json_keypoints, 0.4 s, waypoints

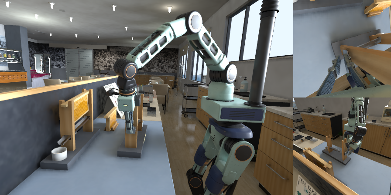R 511 218 147, -3 -35 -93, -5 -93 36, 15. Base. Camera 427 911 408, 2 -99 -17, -100 -3 4
{"arm": {"points": [515.1, 260.5, 259.0, 512.0, 234.4, 140.6, 510.1, 201.7, 153.1]}, "base": [0.0, 0.0, 0.000]}

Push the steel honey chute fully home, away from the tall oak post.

{"arm": {"points": [515.0, 254.3, 260.9, 511.8, 227.8, 142.6, 509.9, 195.2, 155.1]}, "base": [-0.1, 0.0, 0.000]}
